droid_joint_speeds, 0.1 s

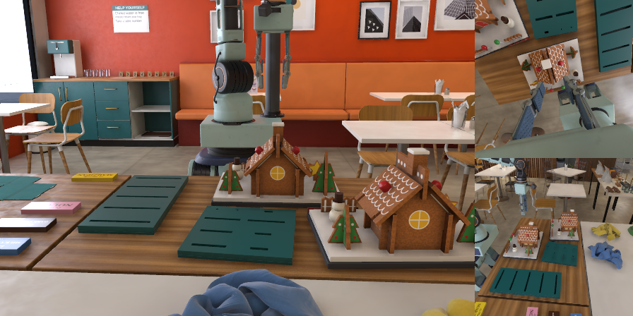R joints -35 -7 -13 114 -1 73 24, 338 123 316, -2 0 -100, -2 -100 0, 48. Torso joints 352. Base. Camera 1453 90 382, -97 -5 -24, -5 100 -1

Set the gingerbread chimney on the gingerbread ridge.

done
